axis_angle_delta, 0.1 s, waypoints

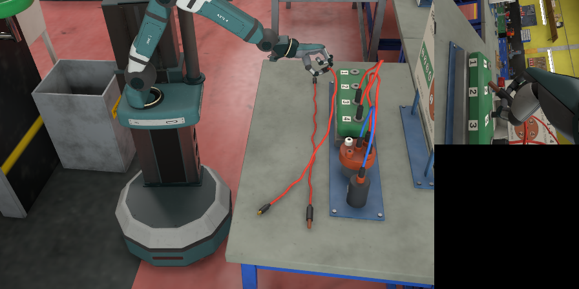R 102 658 164, 45 56 -70, -52 80 31, 4, tips 19 32 107, 18 58 110, 7 44 63. Base. Camera 1417 420 1029, -74 -9 -67, -5 100 -8

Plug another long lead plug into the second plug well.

position: -0.4 4.6 1.2; rotation: 0.41 -0.86 0.30 26.0; gripper: 0.0; thumb: 0.0 1.9 -1.2; index: 0.6 -2.5 -1.9; middle: 0.0 0.1 -0.1
